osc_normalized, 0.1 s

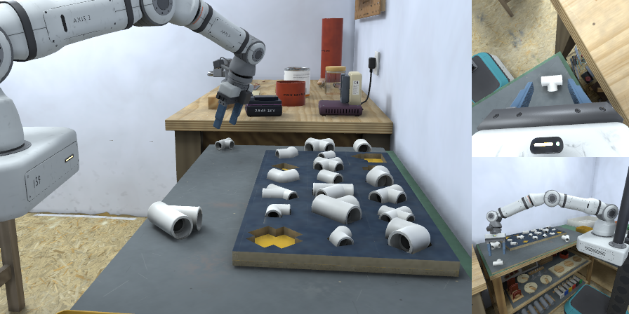R 451 631 93, -31 19 -93, 54 84 -1, 70. Base. Camera 517 -832 349, -2 97 -24, 100 2 -1

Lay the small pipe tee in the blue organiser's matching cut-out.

[-0.002, 0.006, -0.007, 0.000, 0.000, 0.000, -0.27, 0.000, 0.000, 0.000]
